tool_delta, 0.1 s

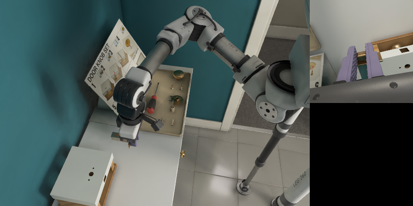R -75 712 446, 0 100 0, -23 0 -97, 15. Base. Camera 926, -1 76 65, 100 1 0

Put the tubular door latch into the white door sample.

R501498499500499500485 B510510519
